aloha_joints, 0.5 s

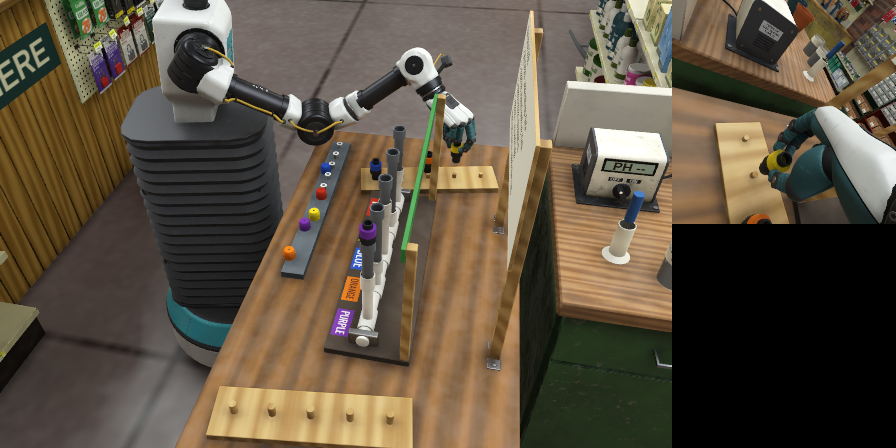R joints 59 -4 72 -31 -90 34, 675 -277 110, 9 -7 -99, 75 -66 12, 21, tips 15 26 124, 23 62 125, 6 62 125, -10 41 58, -21 39 53. Torso joints 267. Base. Camera 405 -1481 906, -2 76 -65, 100 0 -3
[1.027, -0.074, 1.263, -0.543, -1.574, 0.589, 0.22, 0.015, 0.026, 0.124, 0.023, 0.062, 0.125, 0.006, 0.062, 0.125, -0.010, 0.041, 0.058, -0.021, 0.039, 0.053, 0.267, 0.000, 0.000, 0.000]

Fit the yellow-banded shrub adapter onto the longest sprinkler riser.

[1.215, -0.084, 1.342, -0.485, -1.700, 0.361, 0.06, 0.017, 0.042, 0.120, 0.022, 0.053, 0.122, 0.006, 0.055, 0.123, -0.011, 0.042, 0.056, -0.021, 0.040, 0.052, 0.267, 0.000, 0.000, 0.000]
